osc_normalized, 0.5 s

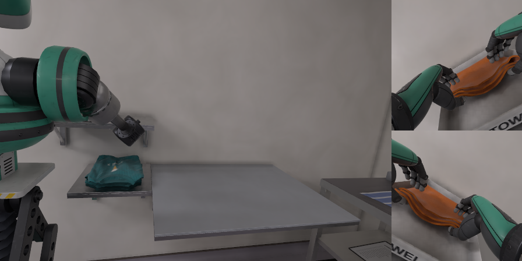R 620 -73 1193, 44 20 -88, 88 6 46, 39, tips 15 20 124, 21 74 125, 4 74 125, -13 74 122, -28 77 109. L 620 65 1196, 46 -20 -86, -87 6 -48, 39, tips 15 -20 124, 21 -74 125, 4 -74 125, -12 -75 122, -27 -77 109. Base. Camera -622 -394 1354, 95 -24 -19, -22 -97 9

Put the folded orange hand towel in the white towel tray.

[-0.076, -0.003, 0.272, 0.000, 0.060, -0.002, 0.04, -0.002, -0.020, 0.000, -0.002, 0.016, 0.000, 0.000, 0.020, 0.000, 0.000, 0.021, 0.001, 0.000, 0.018, 0.000, -0.087, 0.001, 0.267, 0.011, 0.069, 0.001, 0.04, -0.002, 0.021, 0.000, 0.000, -0.018, 0.000, 0.000, -0.019, 0.000, 0.000, -0.019, 0.000, 0.000, -0.018, 0.000, 0.000, 0.000, 0.000]
